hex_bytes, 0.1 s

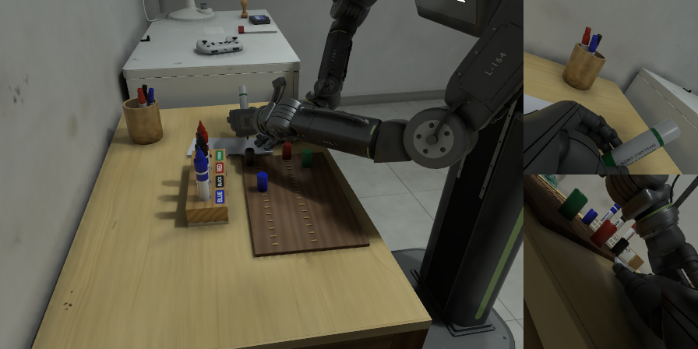R 51 488 852, -31 91 -26, -71 -41 -57, 25, tips 46 87 63, 23 121 82, 3 129 82, -15 122 82, -34 103 72. L -48 388 886, 1 35 94, 99 -10 3, 15, tips 12 -24 104, 20 -52 105, 6 -52 105, -8 -36 47, -18 -35 43. Base. Camera 1195, -1 54 84, 100 1 0

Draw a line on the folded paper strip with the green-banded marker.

800800800800800800B218008008008008008008008008008008008008008008007F27CB7FD800800800FF3800800800800800800800800800800800800800800800800800800
